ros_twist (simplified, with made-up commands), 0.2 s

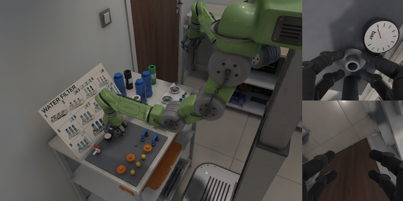R 435 -426 209, 18 -10 -98, 50 86 0, 52, tips 18 -34 147, 18 34 147, -18 34 147, -18 -34 147. L 558 224 31, 4 -13 -99, 97 25 0, 25, tips 19 20 147, 18 -21 146, -18 -20 146, -18 21 147. Base. Camera -12 793 912, 40 -64 -66, -87 -49 -5

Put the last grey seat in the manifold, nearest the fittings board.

right_twist: {linear: {x: 0.000, y: 0.000, z: 0.000}, angular: {x: 0.00, y: 0.00, z: 0.00}}
right_gripper: {position: 0.052}
right_thumb: {thumb_x: 0.000, thumb_y: 0.000, thumb_z: 0.000}
right_index: {index_x: 0.000, index_y: 0.000, index_z: 0.000}
right_middle: {middle_x: 0.000, middle_y: 0.000, middle_z: 0.000}
right_ring: {ring_x: 0.000, ring_y: 0.000, ring_z: 0.000}
left_twist: {linear: {x: 0.000, y: 0.000, z: 0.000}, angular: {x: 0.00, y: 0.00, z: 0.00}}
left_gripper: {position: 0.015}
left_thumb: {thumb_x: 0.000, thumb_y: -0.019, thumb_z: 0.000}
left_index: {index_x: 0.000, index_y: 0.019, index_z: 0.000}
left_middle: {middle_x: 0.000, middle_y: 0.016, middle_z: 0.000}
left_ring: {ring_x: 0.000, ring_y: -0.018, ring_z: 0.000}
cmd_vel: {linear: {x: 0.000, y: 0.000}, angular: {z: 0.00}}
